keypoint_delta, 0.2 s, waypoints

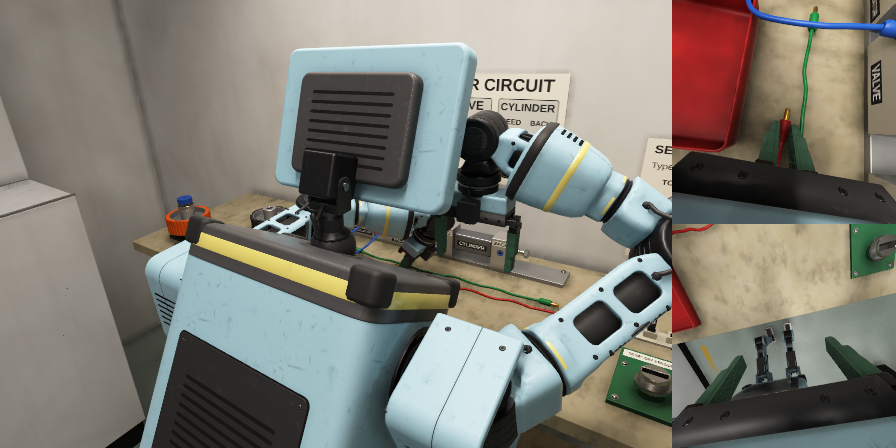R 212 381 704, 0 100 0, 79 0 -62, 110. L 148 631 1127, -37 86 34, 67 0 74, 13. Base. Camera 647, -3 40 92, 100 7 0

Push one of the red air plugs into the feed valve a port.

R500500501 L492465501504501500519501523 B500500500
